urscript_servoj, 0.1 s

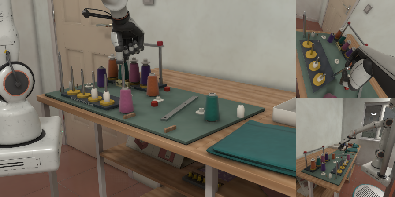R joints -29 -7 122 23 47 -75, 426 320 169, 0 -1 -100, 36 93 0, 5, tips 25 47 155, 26 86 156, 9 62 105, -14 57 94, -31 55 84. Torso joints 424. Base. Camera 281 -1173 466, 15 95 -28, 99 -17 -3
servoj([-0.5103, -0.1170, 2.1275, 0.4090, 0.8200, -1.3011])
rq_move(245)
set_thumb([0.025, 0.047, 0.155])
set_index([0.026, 0.086, 0.156])
set_middle([0.009, 0.062, 0.105])
set_ring([-0.014, 0.057, 0.094])
set_little([-0.031, 0.055, 0.084])
set_torso([0.424])
set_base([0.000, 0.000, 0.0000])

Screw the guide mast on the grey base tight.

servoj([-0.4645, -0.0343, 2.0428, 0.4353, 1.0206, -1.6420])
set_thumb([0.025, 0.048, 0.155])
set_index([0.025, 0.085, 0.156])
set_little([-0.030, 0.055, 0.084])
